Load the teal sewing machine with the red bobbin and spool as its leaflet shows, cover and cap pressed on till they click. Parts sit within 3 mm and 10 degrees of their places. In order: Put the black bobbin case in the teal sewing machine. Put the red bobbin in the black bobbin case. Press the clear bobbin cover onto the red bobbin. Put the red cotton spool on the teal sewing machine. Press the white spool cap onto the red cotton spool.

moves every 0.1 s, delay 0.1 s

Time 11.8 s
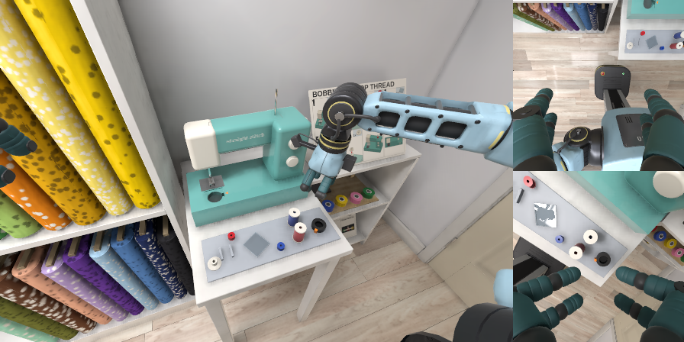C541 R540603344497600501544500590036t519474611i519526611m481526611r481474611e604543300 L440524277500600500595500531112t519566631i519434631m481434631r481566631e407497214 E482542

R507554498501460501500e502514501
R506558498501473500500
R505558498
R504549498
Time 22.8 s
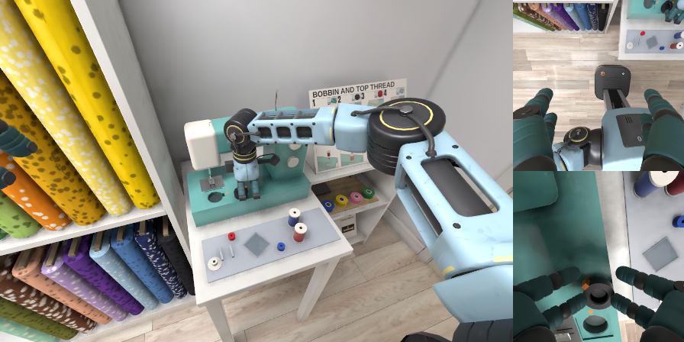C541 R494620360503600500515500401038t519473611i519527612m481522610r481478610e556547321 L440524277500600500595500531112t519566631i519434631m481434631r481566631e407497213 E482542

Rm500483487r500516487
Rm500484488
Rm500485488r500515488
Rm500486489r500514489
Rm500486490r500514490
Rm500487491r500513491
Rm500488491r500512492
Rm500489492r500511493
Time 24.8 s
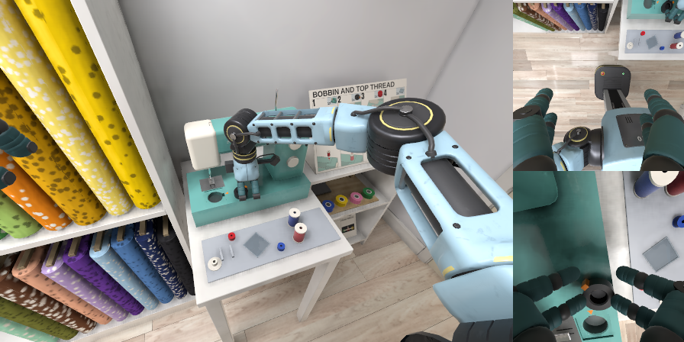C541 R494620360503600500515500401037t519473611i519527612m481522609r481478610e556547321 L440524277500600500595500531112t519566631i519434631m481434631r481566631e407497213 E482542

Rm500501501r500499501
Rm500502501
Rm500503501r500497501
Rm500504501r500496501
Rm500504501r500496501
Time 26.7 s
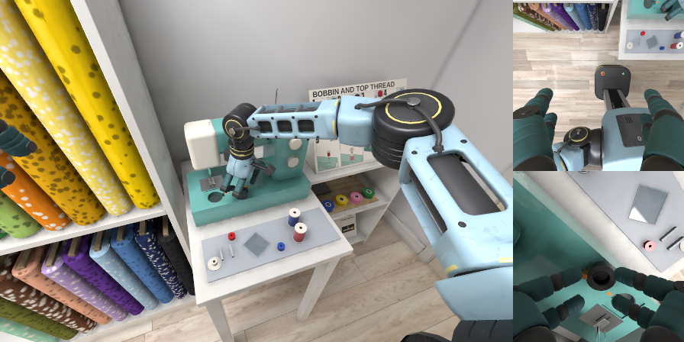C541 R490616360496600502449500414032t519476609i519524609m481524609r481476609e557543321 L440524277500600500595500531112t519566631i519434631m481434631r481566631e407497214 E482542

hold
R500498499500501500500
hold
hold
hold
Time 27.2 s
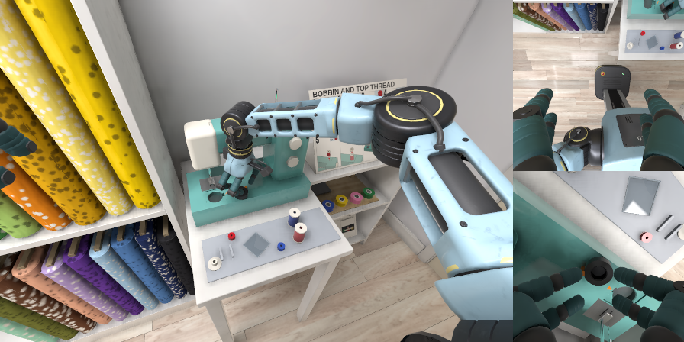C541 R489615360496600503444500417032t519476609i519524609m481524609r481476609e557542321 L440524277500600500595500531112t519566631i519434631m481434631r481566631e407497214 E482542

R500504499500502500500
R500509499500503500500
R500514500500504500500
R500515500500504500500
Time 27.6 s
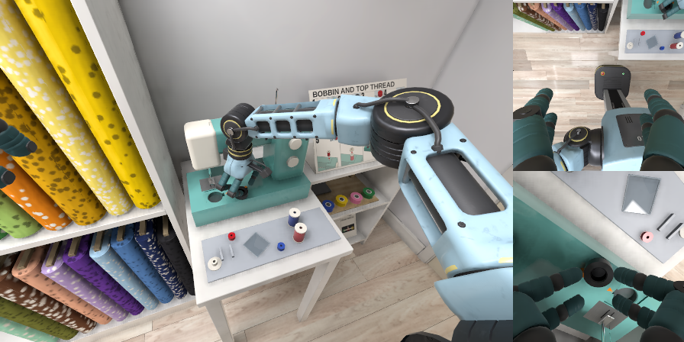C541 R489616360496600503442500418032t519476609i519524609m481524609r481476609e556543321 L440524277500600500595500531112t519566631i519434631m481434631r481566631e407497214 E482542

R500514499
R500511499
hold
R501503499
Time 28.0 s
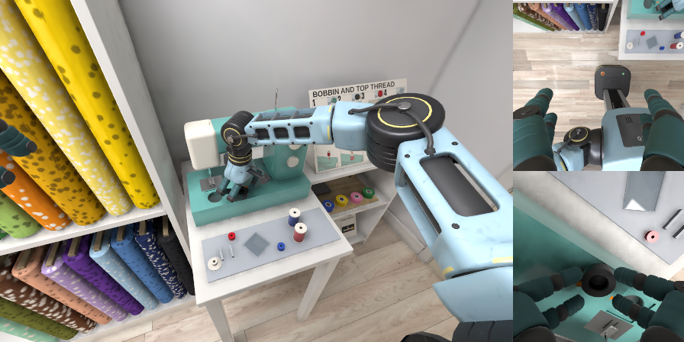C541 R489621360496600503440500420032t519476609i519524609m481524609r481476609e555545321 L440524277500600500595500531112t519566631i519434631m481434631r481566631e407497213 E482542

hold
hold
hold
Rt500505499i500495500m500495500r500505500
hold
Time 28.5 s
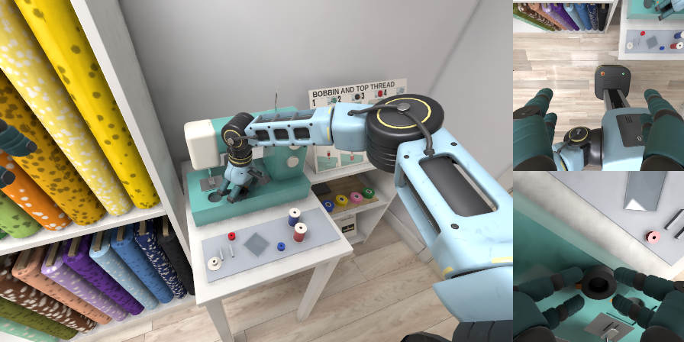C541 R489621360496600503440500420030t519477609i519523609m481523609r481476609e555545321 L440524277500600500595500531112t519566631i519434631m481434631r481566631e407497214 E482542

Rt500505500i500495500
Rt500505500i500495500m500495500r500504500
Rt500505500i500495500m500495500r500504500
Rt500499500i500500501r500504500
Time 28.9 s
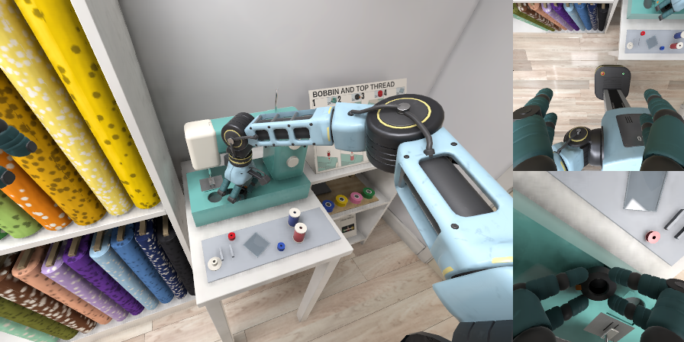C541 R489621360496600503440500420018t519483609i519517609m481518609r481482609e555545321 L440524277500600500595500531112t519566631i519434631m481434631r481566631e407497214 E482542

Ri500501500m500501500r500502501
Rt500503499i500497498m500497498r500502499
Rt500505497i500493496m500494496r500505496
Rt500506497i500491495m500492495r500507495
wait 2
R498493499501502500500
R495487498501505500500
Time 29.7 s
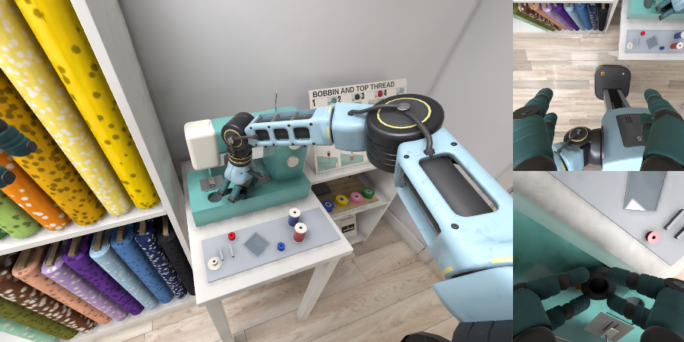C541 R489621360496600503440500420017t519483609i519517609m481517609r481482609e555545321 L440524277500600500595500531112t519566631i519434631m481434631r481566631e407497214 E482542

R489484495501512500500
R483486493500520501500
R475493491500528501500
R469499491501534501500
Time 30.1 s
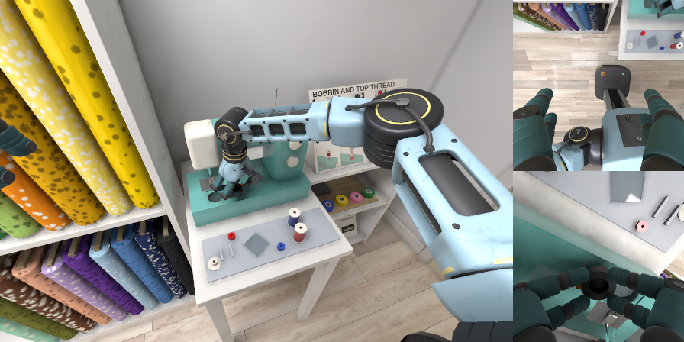C541 R484617358496600504426500433017t519483609i519517609m481517609r481482609e552543321 L440524277500600500595500531112t519566631i519434631m481434631r481566631e407497214 E482542

R467504492501534501500
R467507495501530501500
R473508500501520501500
R480507504
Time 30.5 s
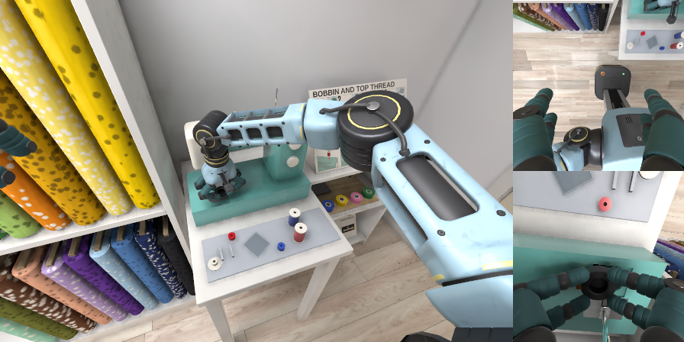C541 R474619357498600506407500462017t519483609i519517609m481517609r481482609e541544319 L440524277500600500595500531112t519566631i519434631m481434631r481566631e407497214 E482542

R488504504
hold
hold
hold
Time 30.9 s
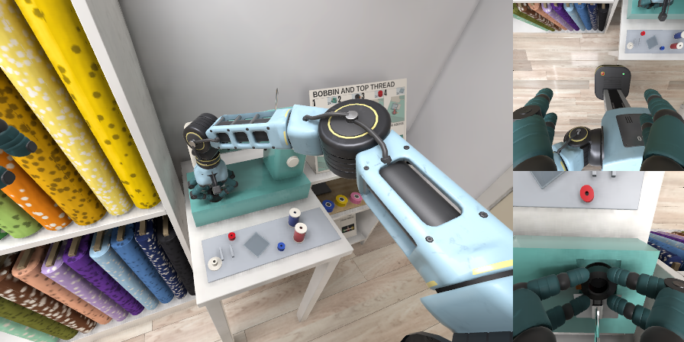C541 R470620358498600506406500465017t519483609i519517609m481517609r481482609e537546319 L440524277500600500595500531112t519566631i519434631m481434631r481566631e407497213 E482542

hold
R501500500
R501502501
R501504501500501500500
R501505500
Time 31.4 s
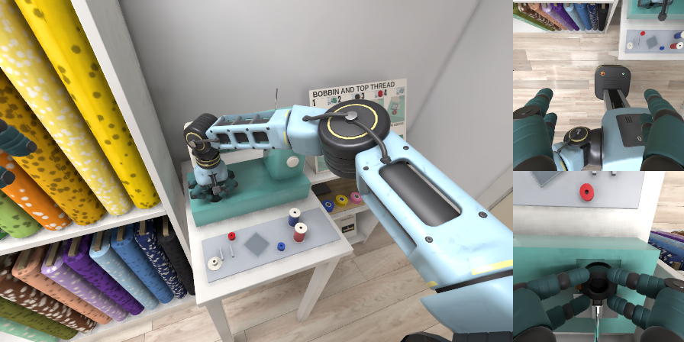C541 R470621358497600507406500465017t519483609i519517609m481517609r481482609e537547319 L440524277500600500595500531112t519566631i519434631m481434631r481566631e407497214 E482542

R501505499
R501505499
R501506499
R501506499
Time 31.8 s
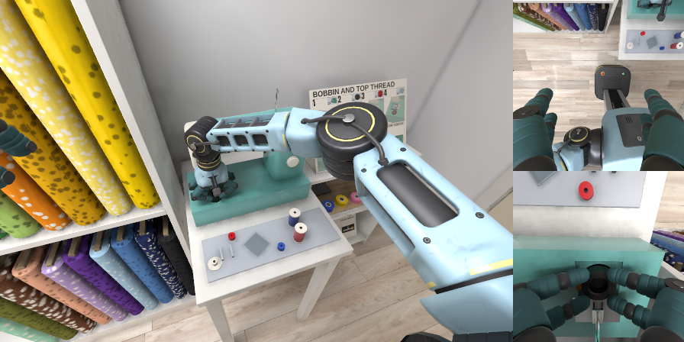C541 R470623358498600507406500466017t519483609i519517609m481517609r481482609e537548319 L440524277500600500595500531112t519566631i519434631m481434631r481566631e407497214 E482542

R501505499
R501504499
Rt500503499i500496499m500496499r500504499
Rt500502503i500499504m500499504r500501504
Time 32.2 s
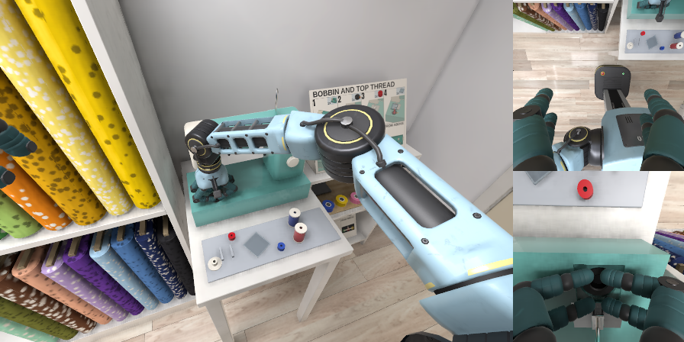C541 R470624358498600507406500466004t519488606i519509605m481510605r481489605e537548319 L440524277500600500595500531112t519566631i519434631m481434631r481566631e407497213 E482542

Rt500502503i500499504m500499504r500501504
Rt500503502i500498503m500498503r500502503
Rt500504501i500497502m500496502r500504502
Rt500494501i500507501m500507501r500494501
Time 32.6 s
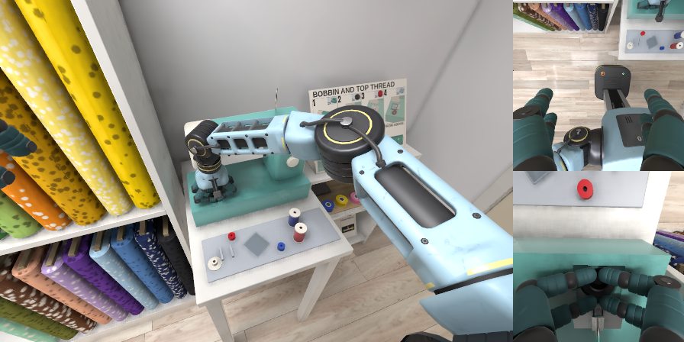C541 R470624358498600507406500466000t519492609i519507609m481508609r481491609e536548319 L440524277500600500595500531112t519566631i519434631m481434631r481566631e407497214 E482542

Rt500484500i500514500m500513500r500488500
Rt500483500i500516500r500488500
Rt500487499i500513500
Rt500493499i500509499
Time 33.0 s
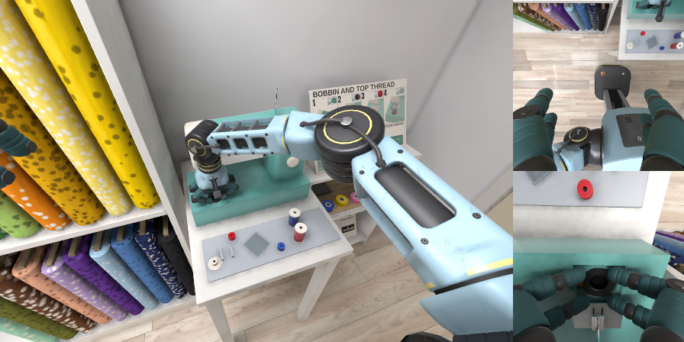C541 R470624358498600507406500466029t518476608i519521609m481519609r481480609e536548319 L440524277500600500595500531112t519566631i519434631m481434631r481566631e407497214 E482542

Rt500496500
Rt500499500i500498499m500498499r500502498
Rt500503499i500493498m500495497r500505497
Rt500505499i500490497m500493496r500508496
R501497499
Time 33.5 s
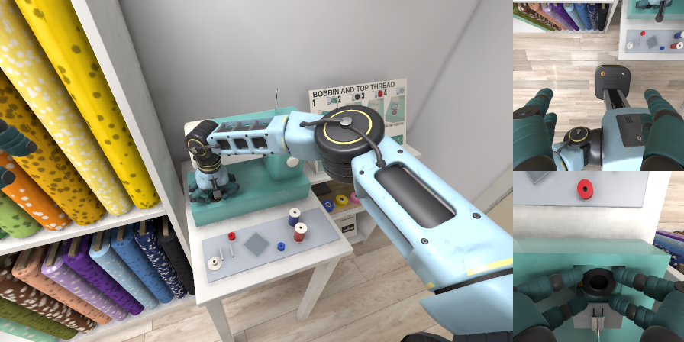C541 R470624358498600507406500466029t518477608i519522608m481519608r481481608e536548319 L440524277500600500595500531112t519566631i519434631m481434631r481566631e407497214 E482542

R501495499t500501501i500502502m500505502r500496502
R501492499t500499502
R501491499i500505503m500506503
hold
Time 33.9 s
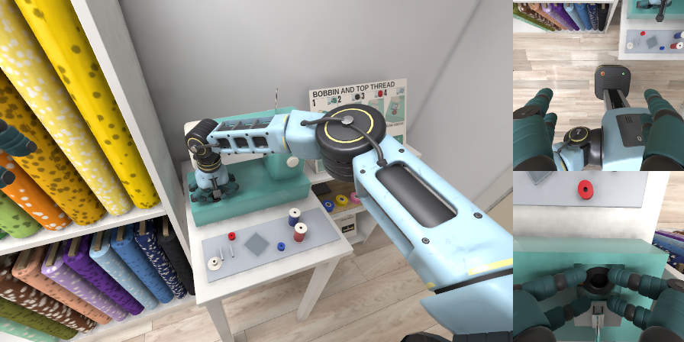C541 R470623358497600507406500466023t518479609i519519608m481520608r481481608e537547319 L440524277500600500595500531112t519566631i519434631m481434631r481566631e407497214 E482542

hold
hold
hold
R504496490t500501500i500499500m500499500r500501500
R509494479t500503498i500496498m500496498r500504498
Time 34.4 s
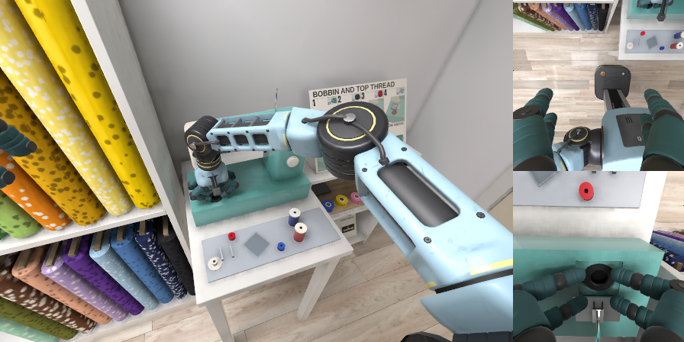C541 R471622358498600507406500466025t518479609i519521609m481521609r481480609e537547319 L440524277500600500595500531112t519566631i519434631m481434631r481566631e407497213 E482542

R517493464499497500500t500501500i500499500m500499500r500501500
R524494453498492499500t500503499i500496499m500496499r500504499
R529501448496483498500t500501500i500499500m500499500r500501500
R532509450494476497500t500502499i500496499m500496499r500504499
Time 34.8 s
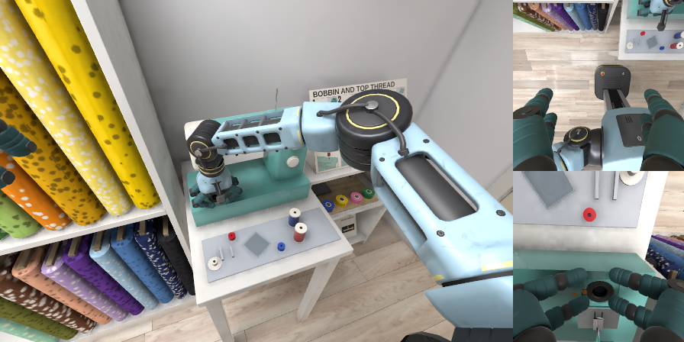C541 R476620347497600506408500461020t518482608i519518608m481518608r481483608e548541320 L440524277500600500595500531112t519566631i519434631m481434631r481566631e407497214 E482542

R530519457493473496500t500499501i500501501m500501501r500498501
R526525466493474496500t500499501
R519527477495481496500
R512525486496488497500r500499501
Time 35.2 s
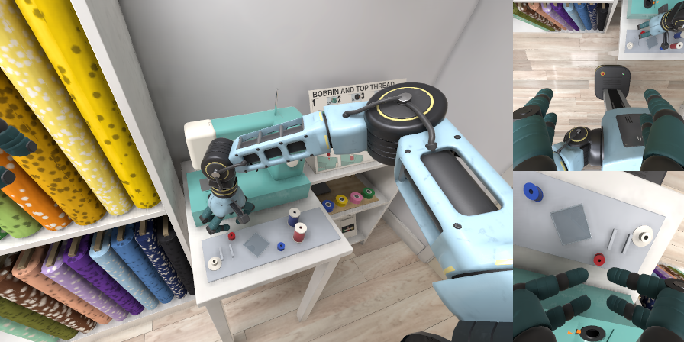C541 R485626334500600500422500437020t518482609i519517609m481518608r481482608e554542321 L440524277500600500595500531112t519566631i519434631m481434631r481566631e407497214 E482542

R506517492
hold
hold
hold
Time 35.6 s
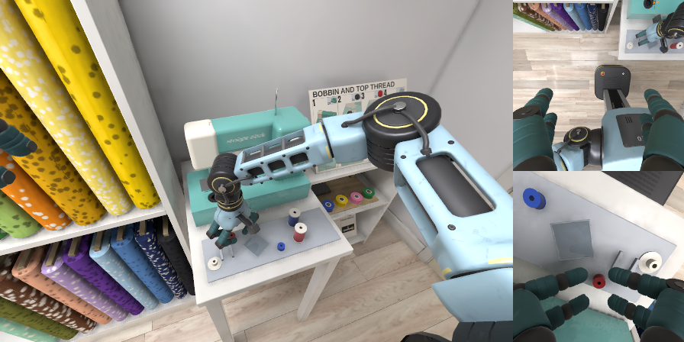C541 R487631331502600497427500431020t518481609i519518609m481518609r481481609e554545321 L440524277500600500595500531112t519566631i519434631m481434631r481566631e407497214 E482542

hold
R501505500
R501511500
R501516500
R500517499
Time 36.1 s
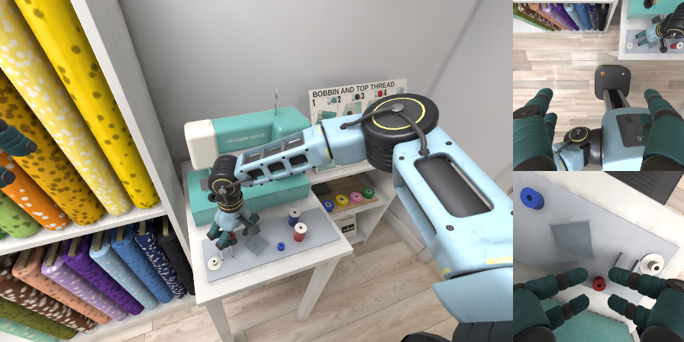C541 R487634331503600497427500431020t518481609i519518609m481518609r481481609e554546321 L440524277500600500595500531112t519566631i519434631m481434631r481566631e407497214 E482542

R500515499501500501500
R500511499
hold
R501503499
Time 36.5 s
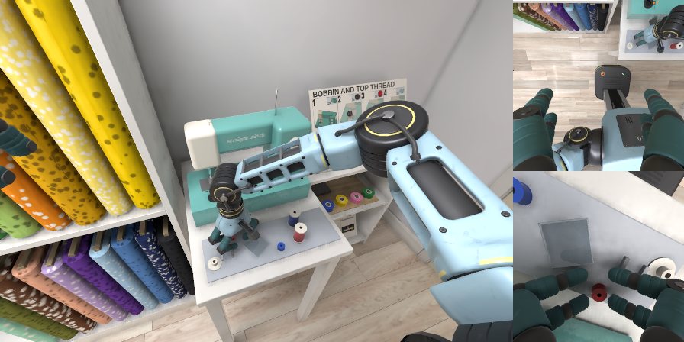C541 R487638331502600498427500431020t518481609i519518609m481518609r481481609e553548321 L440524277500600500595500531112t519566631i519434631m481434631r481566631e407497214 E482542

R501501500500500500500
hold
Rt500505500i500495500m500495500r500505500
hold
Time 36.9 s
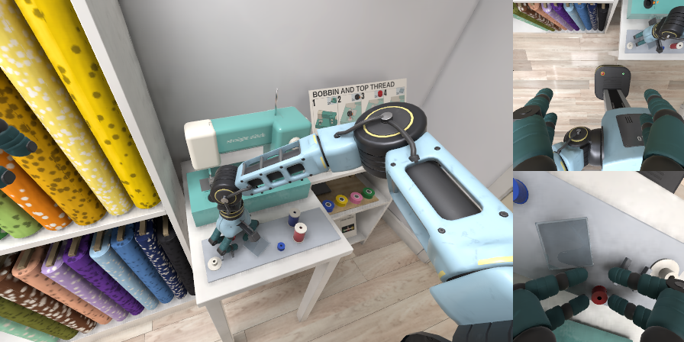C541 R487639331502600498427500431020t518482609i519518609m481518609r481482609e553549321 L440524277500600500595500531112t519566631i519434631m481434631r481566631e407497214 E482542

Rt500505500i500495500m500495500r500505500
Rt500505500i500495500m500495500r500505500
Rt500505500i500495500m500495500r500505500
R501500499t500505500i500495500m500501500r500499500
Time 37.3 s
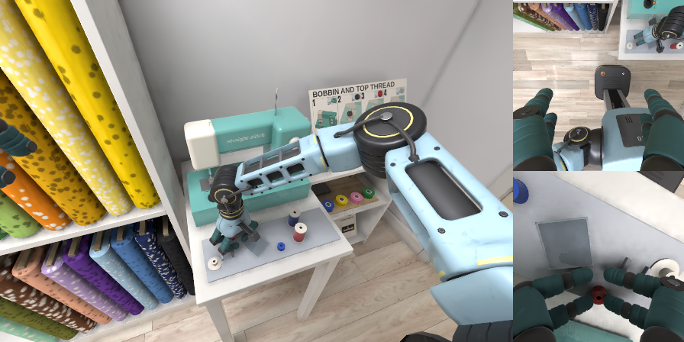C541 R487639331502600498427500431007t519489609i519512609m481513609r481487609e553548322 L440524277500600500595500531112t519566631i519434631m481434631r481566631e407497214 E482542

Rt500505500i500495500r500499499
Rt500505500i500495500
Rt500500499i500499499m500497499r500503499
Rt500500499i500499498m500496499r500504499
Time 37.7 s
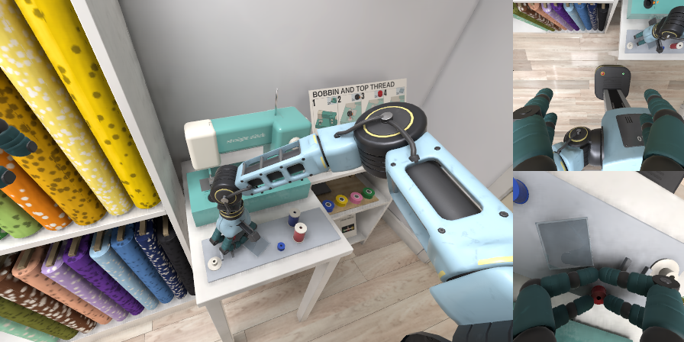C541 R487639331502600498427500431000t518493609i519507609m481513609r481487609e553549322 L440524277500600500595500531112t519566631i519434631m481434631r481566631e407497214 E482542

Rt500501499i500498498m500495499r500505499
Rt500502499i500497498m500495498r500505498
Ri500498499
Rt500501499m500496498r500504498
hold
R500496500
R499487501
R495473505
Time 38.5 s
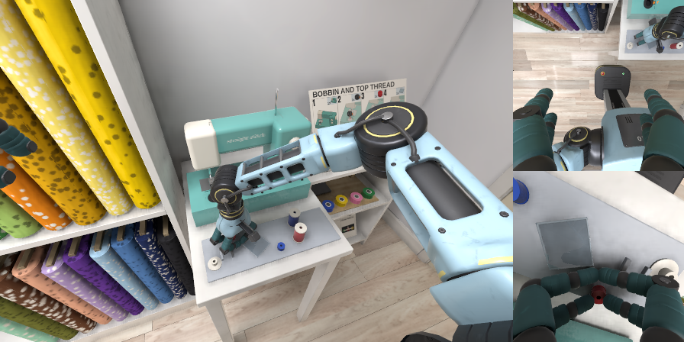C541 R487638331502600498427500431000t519494608i519507608m481513610r481487610e553548321 L440524277500600500595500531112t519566631i519434631m481434631r481566631e407497214 E482542

R490459511500501500500
R485452519500505500500
R480451526500510500500
R478458530500514500500
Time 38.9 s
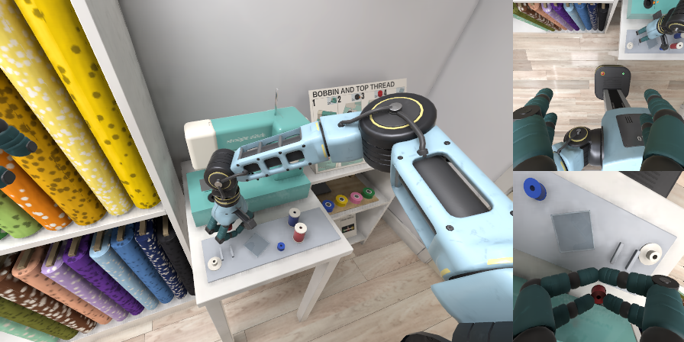C541 R483626336502600498425500433000t519494608i519507608m481513610r481487610e551543321 L440524277500600500595500531112t519566631i519434631m481434631r481566631e407497214 E482542

R478470532500515500500
R480484533501514500500
R482498532501512500500
R486508529501509500500
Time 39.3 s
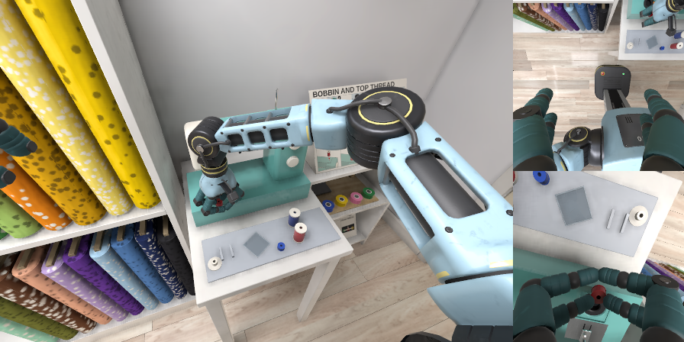C541 R476616346502600497416500446000t519494608i519507608m481513610r481487610e543543320 L440524277500600500595500531112t519566631i519434631m481434631r481566631e407497214 E482542

R490513523501506501500
R494512515
R498508508
hold
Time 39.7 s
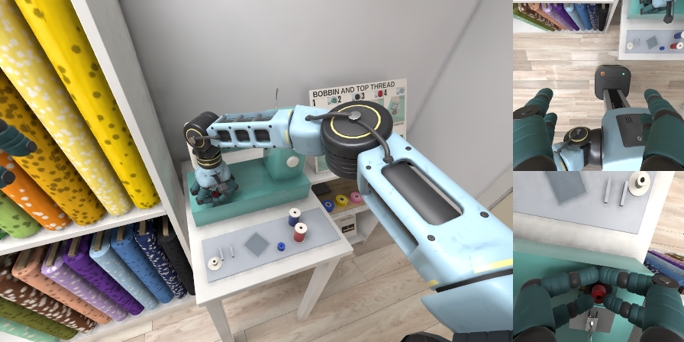C541 R473620354501600497412500452000t519494608i519507608m481513610r481487610e537548319 L440524277500600500595500531112t519566631i519434631m481434631r481566631e407497213 E482542

hold
hold
hold
R500502500
R500504500500501500500
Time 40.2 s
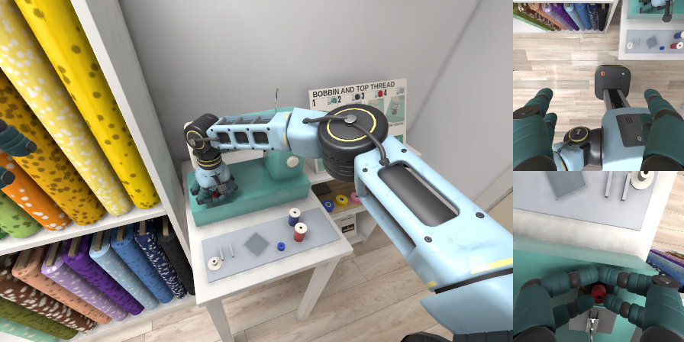C541 R473621354501600498412500452000t519494608i519507608m481513610r481487610e537548319 L440524277500600500595500531112t519566631i519434631m481434631r481566631e407497214 E482542

R500505500
R501506499
R501506499
R501506499
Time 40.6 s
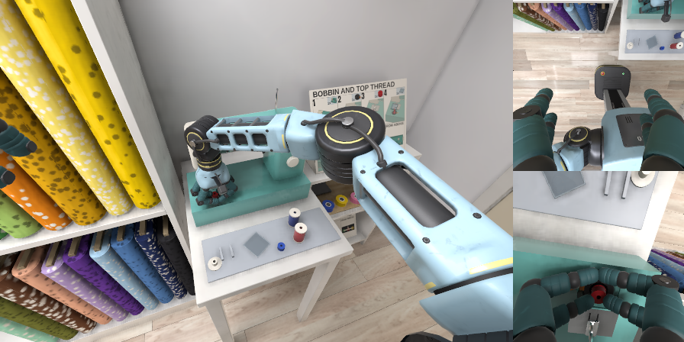C541 R472622355501600497412500453000t519494608i519507608m481513610r481487610e537549319 L440524277500600500595500531112t519566631i519434631m481434631r481566631e407497213 E482542

R501505499
R501504499
hold
Rt500500499i500499499
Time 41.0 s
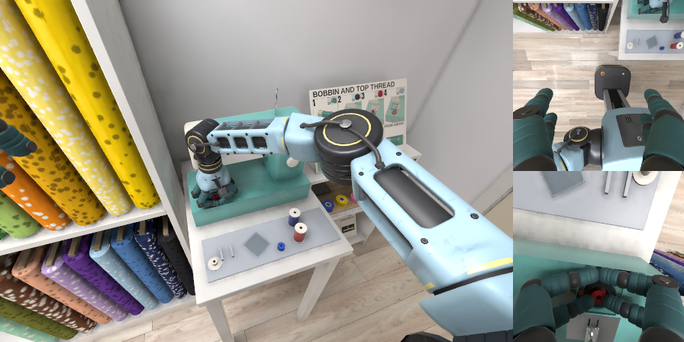C541 R472624355501600497412500453000t519494608i519507608m481513610r481487610e536550319 L440524277500600500595500531112t519566631i519434631m481434631r481566631e407497214 E482542

Rt500502499i500497498m500494496r500506496
Rt500503498i500495497m500492495r500508495
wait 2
Rt500501499i500497498m500493496
Rt500496500i500503499m500498497r500503497
Rt500491501i500509501m500503499r500497499
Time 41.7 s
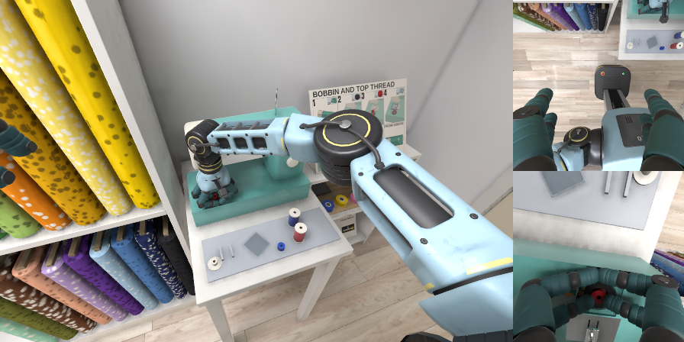C541 R472624354501600497412500453000t519494608i519506608m481513610r481487610e536550319 L440524277500600500595500531112t519566631i519434631m481434631r481566631e407497214 E482542

Rt500490502i500511502m500505500r500495500
Rt500491502i500509502m500505500
Rt500493501i500507501m500503500r500497500
Rt500494501i500506501m500501500
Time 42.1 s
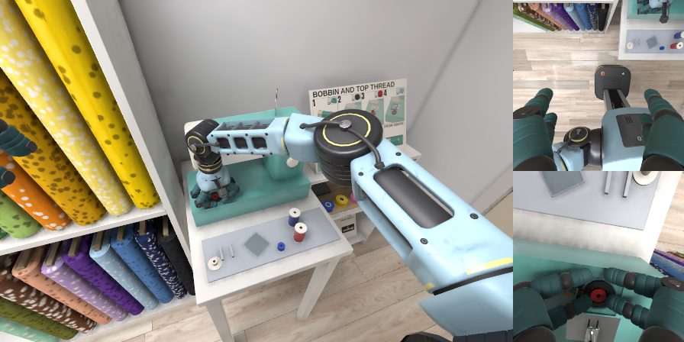C541 R472624355501600497412500453015t518484608i519515608m481517609r481483609e536550319 L440524277500600500595500531112t519566631i519434631m481434631r481566631e407497214 E482542

hold
R501499500t500497502i500504502
R501497500t500500501i500499500m500498499r500502499
R501495499t500503499i500495498m500495497r500505497
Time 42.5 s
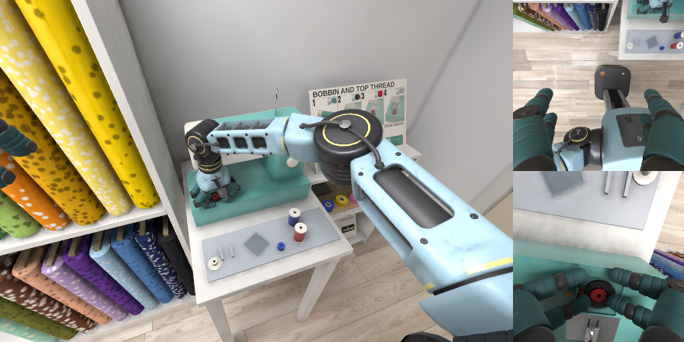C541 R472624355501600497412500453023t518480609i519519609m481518609r481483609e536550319 L440524277500600500595500531112t519566631i519434631m481434631r481566631e407497214 E482542

R501493499t500505497i500492496m500493496r500507496
R501492499r500505497
Rt500499501i500503502m500504502r500496502
hold
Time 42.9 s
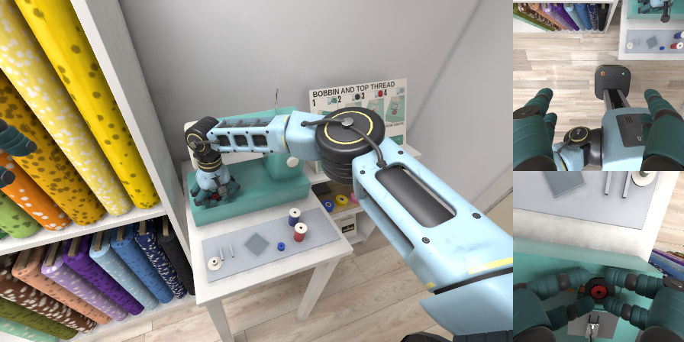C541 R472622355501600498412500453012t518484607i519513606m481512606r481488606e537549319 L440524277500600500595500531112t519566631i519434631m481434631r481566631e407497213 E482542

Rt500498502
hold
Rr500499501
R502499498t500494501i500507501m500507501r500493501
R505496492t500486507i500514507m500515507r500485507
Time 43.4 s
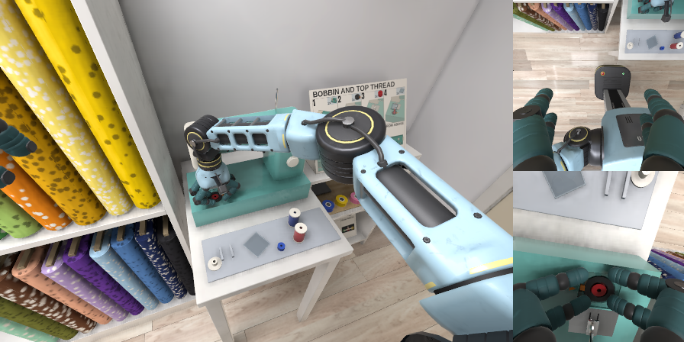C541 R472622355501600497412500453020t518482609i519518609m481518609r481483609e537549319 L440524277500600500595500531112t519566631i519434631m481434631r481566631e407497213 E482542

R511492485501498500500e516485502
R521491475501494500500m500509505
R531493467501489500500
R539497463500485501500
